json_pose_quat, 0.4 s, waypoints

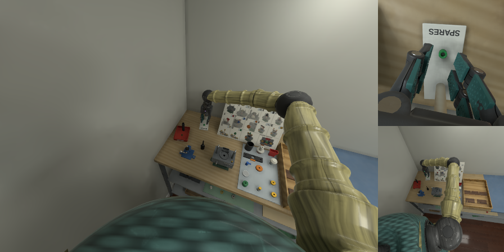R 894 -92 944, 0 0 -100, 36 93 0, 36. Base. Head 3 46. Camera 131 3 1660, 69 3 -72, 5 -100 0
{"arm": {"position": [0.894, -0.092, 0.944], "rotation": [0.000, 0.181, 0.983, 0.001], "gripper": 0.036}, "base": [0.000, 0.000, 0.000], "head": [0.049, 0.802]}

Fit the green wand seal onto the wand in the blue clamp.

{"arm": {"position": [0.892, -0.089, 0.910], "gripper": 0.030}}
